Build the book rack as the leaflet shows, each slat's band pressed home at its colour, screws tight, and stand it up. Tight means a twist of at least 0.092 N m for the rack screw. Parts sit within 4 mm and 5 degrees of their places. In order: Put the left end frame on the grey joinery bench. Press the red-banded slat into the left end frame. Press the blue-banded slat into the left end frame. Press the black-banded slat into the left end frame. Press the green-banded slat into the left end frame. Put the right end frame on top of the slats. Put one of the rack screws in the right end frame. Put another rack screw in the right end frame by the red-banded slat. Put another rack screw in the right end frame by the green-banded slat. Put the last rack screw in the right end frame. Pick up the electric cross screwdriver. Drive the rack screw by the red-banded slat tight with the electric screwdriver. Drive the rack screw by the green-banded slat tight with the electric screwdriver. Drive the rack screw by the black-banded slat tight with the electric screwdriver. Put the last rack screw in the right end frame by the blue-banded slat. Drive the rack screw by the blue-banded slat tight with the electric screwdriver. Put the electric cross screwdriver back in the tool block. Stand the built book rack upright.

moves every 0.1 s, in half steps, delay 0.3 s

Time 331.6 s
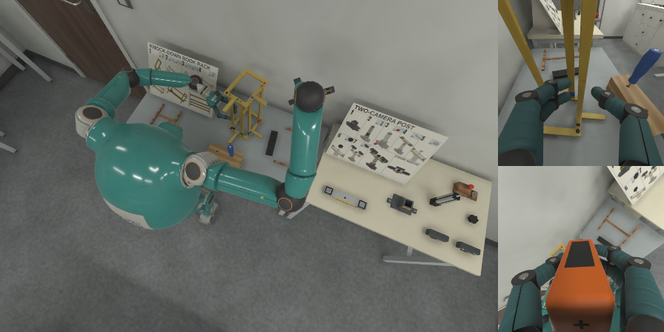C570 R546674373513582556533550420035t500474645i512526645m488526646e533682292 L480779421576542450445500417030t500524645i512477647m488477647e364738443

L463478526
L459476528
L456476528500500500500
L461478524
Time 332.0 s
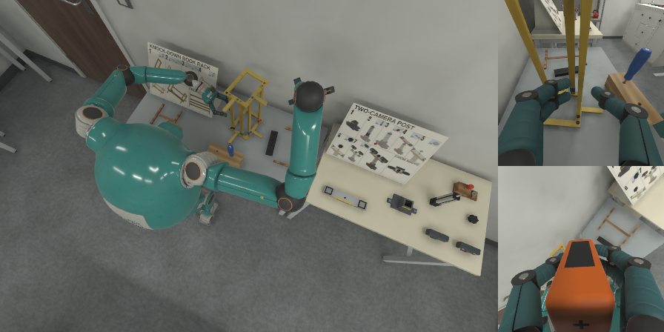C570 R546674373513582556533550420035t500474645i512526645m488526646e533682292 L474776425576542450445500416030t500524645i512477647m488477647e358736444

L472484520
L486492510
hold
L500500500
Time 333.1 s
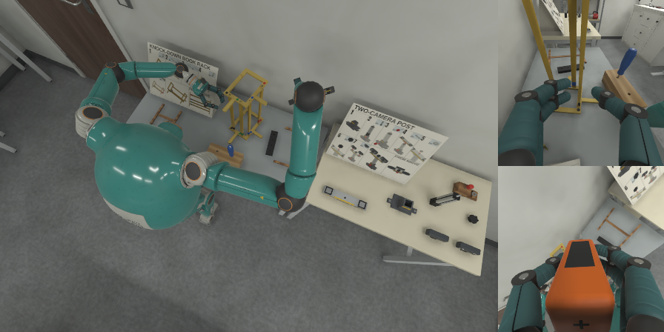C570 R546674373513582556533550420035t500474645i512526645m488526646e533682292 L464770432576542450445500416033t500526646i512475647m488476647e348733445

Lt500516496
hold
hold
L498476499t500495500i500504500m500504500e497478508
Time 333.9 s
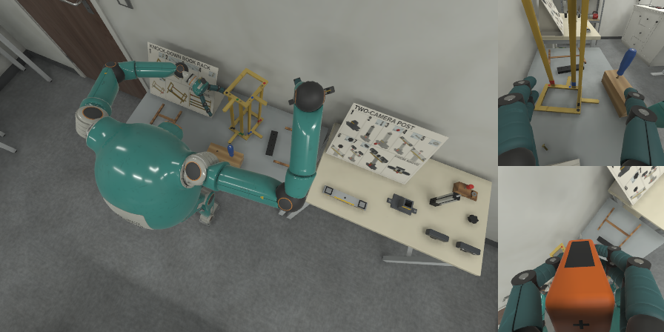C570 R546674373513582556533550419035t500474645i512526645m488526646e533682292 L464768432576542450445500417126t500574646i512427647m488427647e348731446

L500400500t500494500i500511500m500511500e497436508
L498398499t500494500i500512500m500513500
L500396500t500493500i500513496m500513495
L500396500500500500500t500492500i500512492m500512491
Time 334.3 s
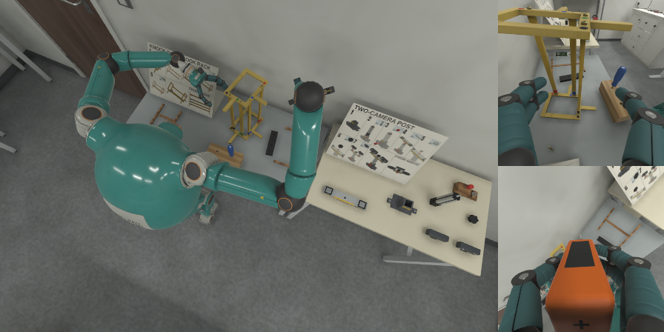C570 R546674373513582556533550420035t500474645i512526645m488526646e533682292 L464749432576542450445500416100t500560646i512443646m488443646e346720448

L500398500t500491500i500514485m500513485e503442499
L500406500t500491498i500511488m500511489e504444498
L500420500t500491493i500510492m500511493
L498446499t500491490i500510498m500510498
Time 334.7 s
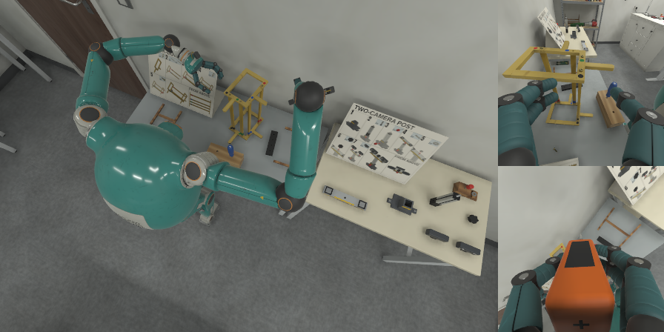C570 R546674373513582556533550420035t500474645i512526645m488526646e533682292 L464726432576542450445500416075t500552646i512460643m488460642e346707449

L500470500t500488486i500512499m500512499
L500488500t500489490i500512500m500512500e504504501
Lt500491494i500505500m500505500
Lt500494498i500505500m500505500
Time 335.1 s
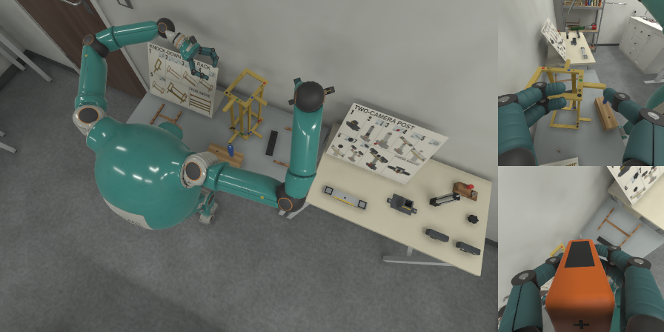C570 R546674373513582556533550420035t500474645i512526645m488526646e533682292 L464709432576542450445500416049t500540640i512474631m488474631e347697448

Lt500495500
Ri500473490m500473490 Lt500491500m500502500
Lt500493500
Lt500494500
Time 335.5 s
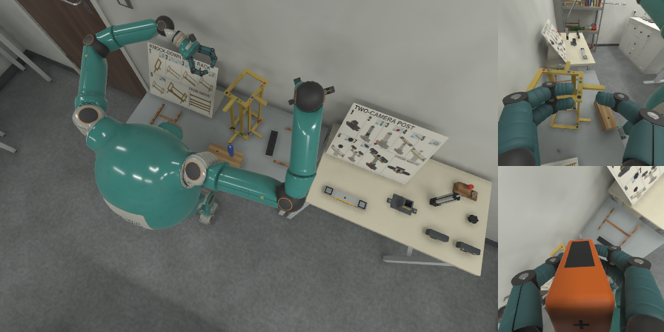C570 R546674373513582556533550420035t500474645i512526645m488526646e533682292 L464707432576542450445500416027t500528629i512483631m488484631e348698449

Lt500495500 B500498499
Lt500499500i500501500m500501500 B500495498
Lt500496497i500504498m500504498 B500491496
Lt500499499i500501499m500501499 B501487494
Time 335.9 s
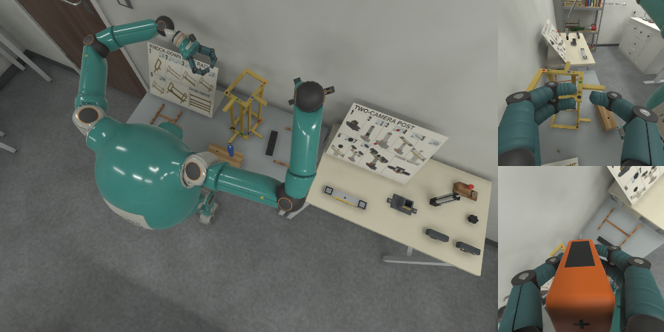C570 R546674373513582556533550420035t500474645i512526646m488526646e533682292 L464708432576542450445500416017t500520630i512486631m488486631e348698449

Lt500496499i500502499m500503499 B501483493
Lt500499501i500498501m500498501 B500480491
Lt500500501 B500478490
B501475489
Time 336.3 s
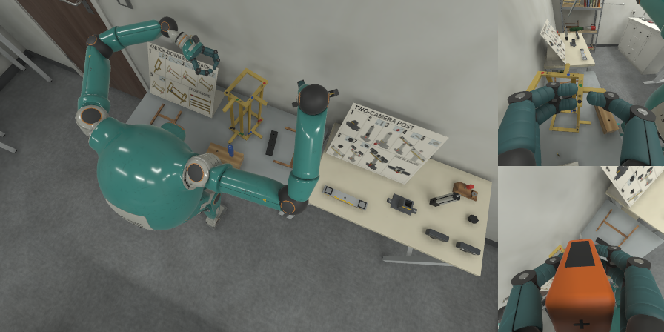C570 R549673370513582556532550419035t500474645i512526646m488526646e536682289 L468707430575542449444500417011t500516628i512488629m488488629e352698448

B501472487
B501469486
B501467486
B500466485
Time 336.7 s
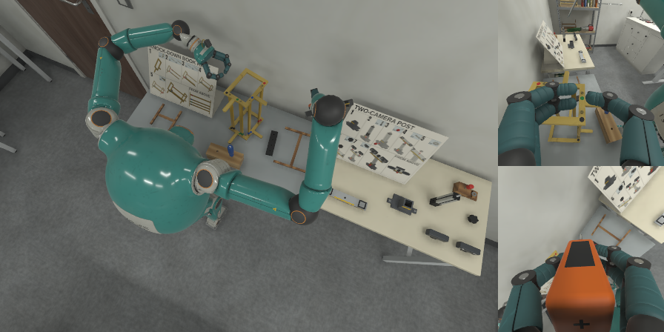C570 R559673361515582555529550418035t500474645i512526646m488526646e544682281 L480707424574542447442500419011t500515629i512487630m488487630e365698446

B500464484
B501463483
B501462483
B501463483
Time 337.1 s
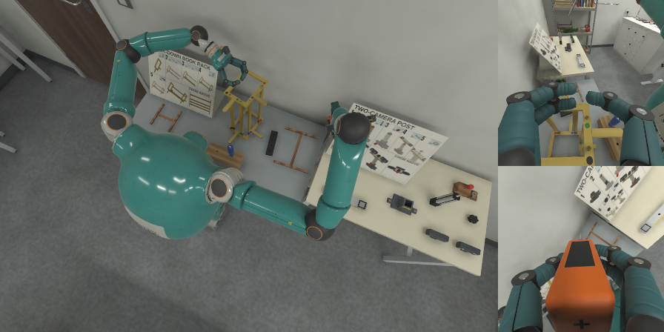C570 R574674349517582554525550417035t500474645i512526646m488526646e555682269 L498708415571542444438500421012t500515629i512486630m488486630e383698442

B501463483
B500463483
B500463484
B501464484
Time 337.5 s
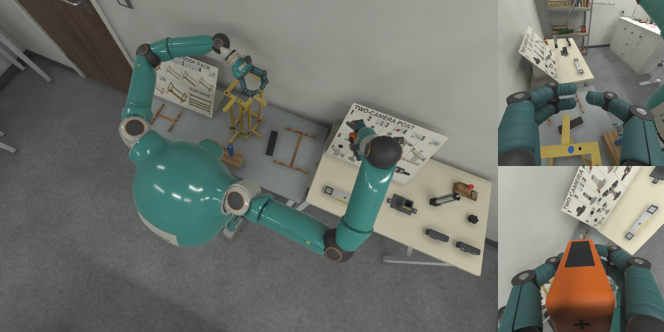C570 R590674334520582553521550416035t500474645i512526646m488526646e566682255 L517708404568542440434500425012t500515629i512486630m488486630e404698436

B501466485
B501468485
B501470486
B500472488
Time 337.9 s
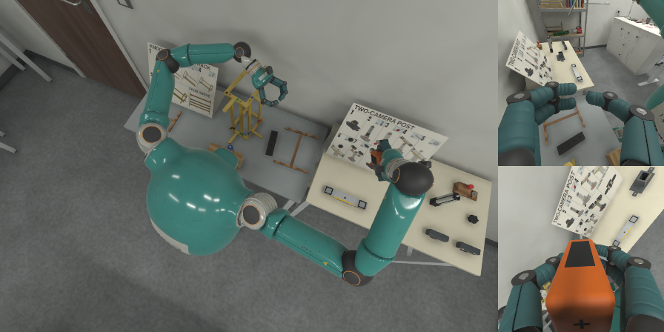C570 R605674318523582552517550415035t500474645i512526646m488526646e577682241 L536707391565542437430500428012t500515629i512486630m488486630e424698430

B500475489
B501478490
B501481492
B500485493
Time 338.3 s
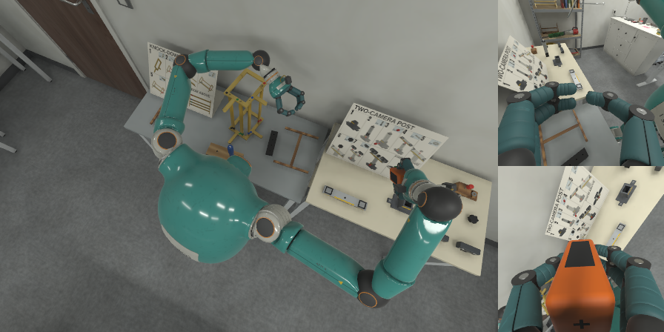C570 R616674304525582551513550414035t500474645i512526646m488526646e585682228 L551708381562542434427500431012t500515629i512486630m488486630e441698424

B500488494
B500491496
B500495498
hold
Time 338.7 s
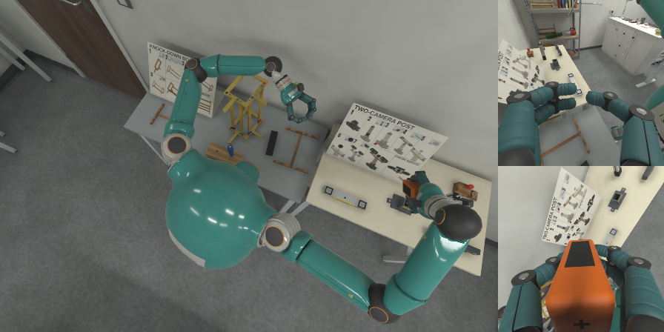C570 R624674295526582551511550414035t500474645i512526646m488526646e590682220 L560708373561542432426500433012t500515629i512486630m488486630e451698419

L498500503
hold
hold
hold
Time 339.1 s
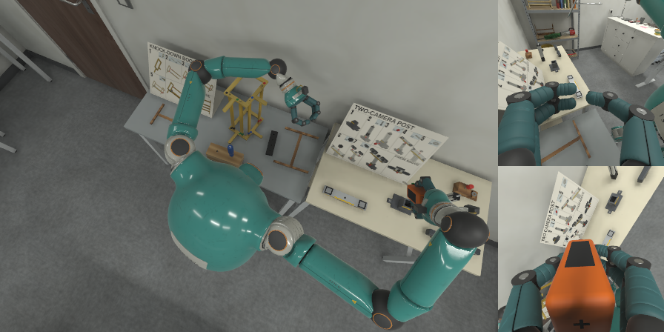C570 R626674292527582550510550414035t500474645i512526646m488526646e592682217 L563708371560542432425500434012t500515629i512486630m488486630e454698418

R504502488500502493500 L500484500
R505506475500504486500 L500468500
R509518462502506480500 L498464499
R515530454505506475500 L499472497
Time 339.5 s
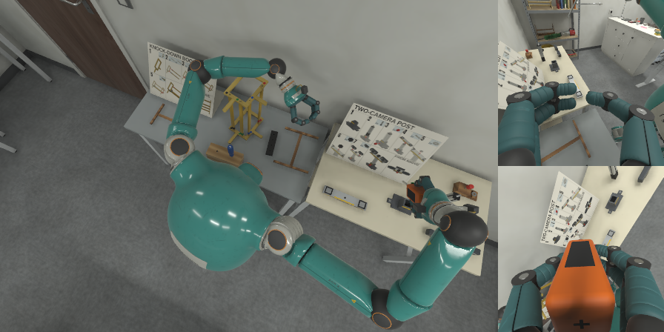C570 R625674292527582550510550414035t500474645i512526646m488526646e592682218 L562708371560542432425500434012t500515629i512486630m488486630e454698418

R520536450508506471500 L500484500
R520536453509506472500 L500494500
R514536466510500475500e455562457
R508534478512494479500e457566463
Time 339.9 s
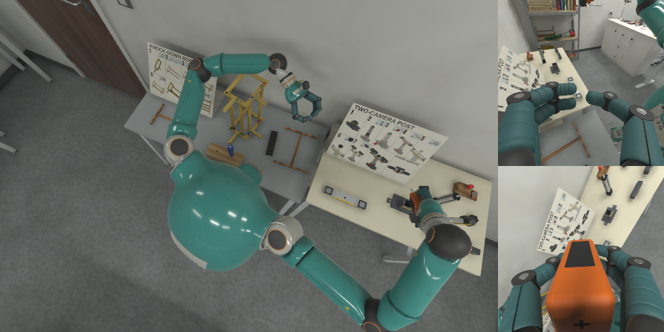C570 R628678285541576551514549414035t500474645i512526646m488526646e587689209 L562701371560542432425500434012t500515629i512486630m488486630e455695418

R504528491512496486500
R500516500510498492500
R498508503
R497500501503500499500
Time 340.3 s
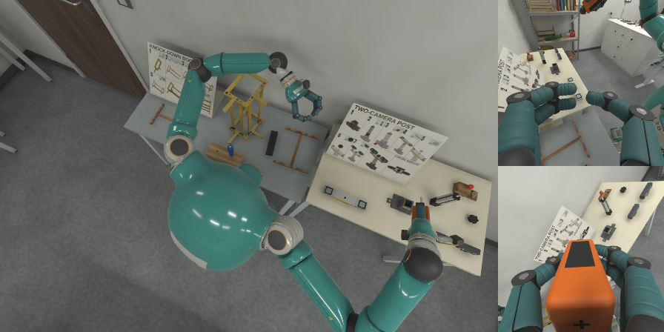C570 R632686277555562556524553418035t500474645i512526646m488526646e576703199 L562700371560542432425500434012t500515629i512486630m488486630e455694418

hold
hold
hold
B499495500
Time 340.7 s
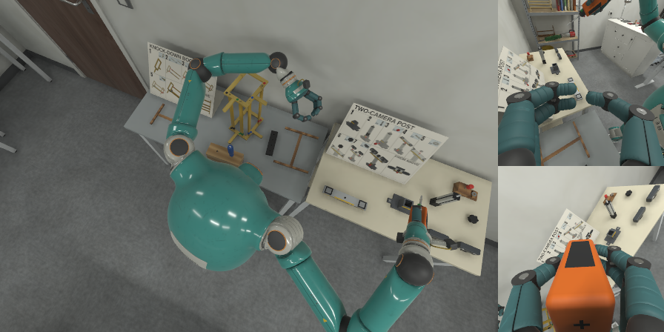C570 R632688278557557559526556421035t500474645i512526646m488526646e573707197 L562700371560542432425500434012t500515629i512486630m488486630e455694417

B496487501
B494479501
B493474501
B492473501
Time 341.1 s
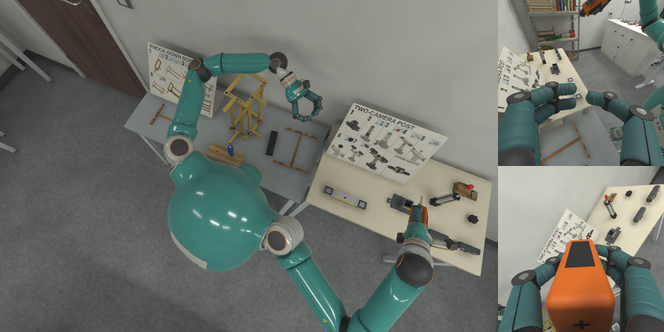C570 R632688277557557559527556421035t500474645i512526646m488526646e573707196 L563700371560542432425500434012t500515629i512486630m488486630e456694417

L500500500 B493475502
B495481501
B497489501
hold
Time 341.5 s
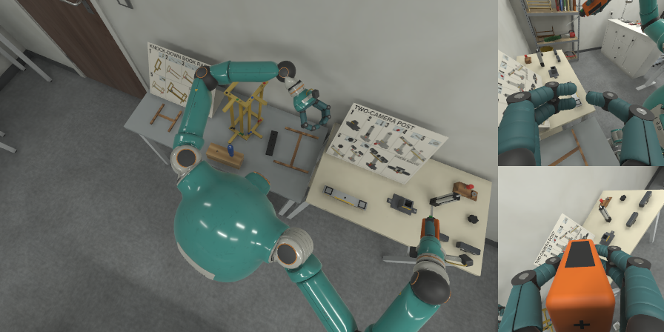C570 R640688267556557560527556421035t500474645i512526646m488526646e580707187 L570700361560542432425500434012t500515629i512486630m488486630e462694408

hold
hold
hold
hold
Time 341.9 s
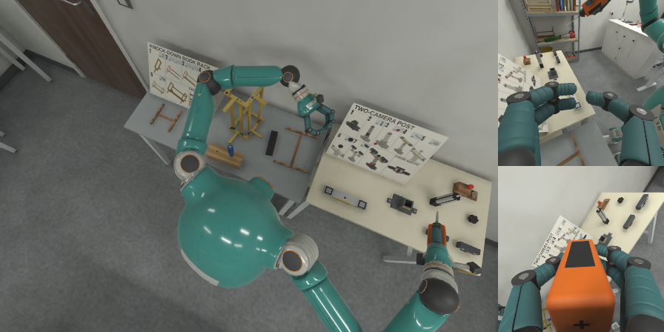C570 R642688264556557560527556422035t500474645i512526646m488526646e584707183 L572700357561542432425500433012t500515629i512486630m488486630e465694403

hold
hold
hold
R502506501e487488494 L502508501e505520503
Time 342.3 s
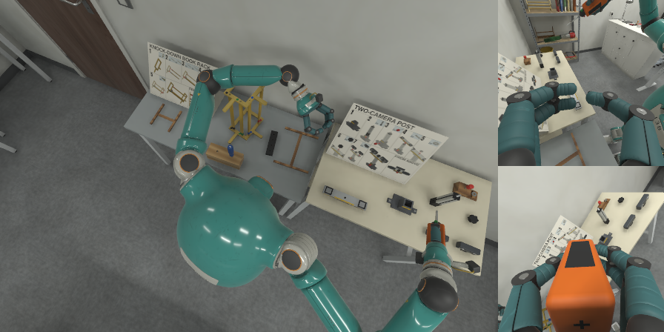C570 R642688264556557560527556422035t500474645i512526646m488526646e584707183 L572700358561542432425500433012t500515629i512486630m488486630e464694403

R504524505498500503500e460468484 L503526502499500502500e517566514
R505542506e455482491 L504548505496500502500e527608524
R501548506497500501500e500552514 L501556506e530622523
R497542501e542610531 L499546502e528608516
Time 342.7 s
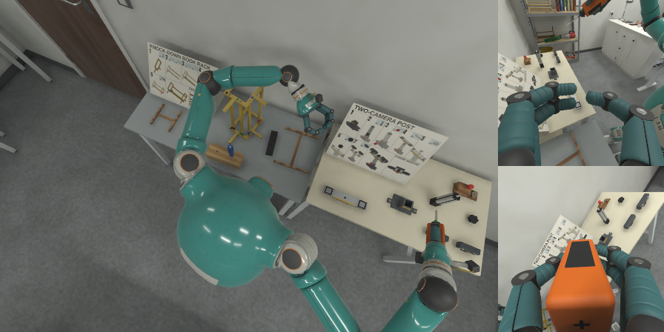C570 R642689265556557560527556421035t500474645i512526646m488526646e583706182 L572701358560542432425500433012t500515629i512486630m488486630e465696404

R499538494e548610536 L499536497e525588513
R499532494501500498500e539590534 L498530496e525576510
R496528495501500498500e535578531 L496524495501500498500e527572506
R503510514e492486494 L497502508500500500500
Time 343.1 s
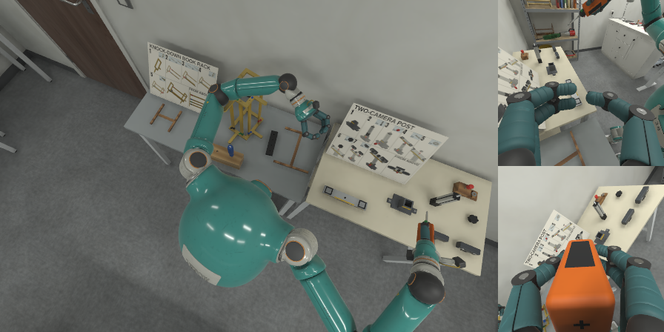C570 R643701266555559559526555420035t500474645i512526646m488526646e582715185 L573714359560541432426498433012t500515629i512486630m488486630e471721408

L500502507
R506514509495500504500
R498496499
hold
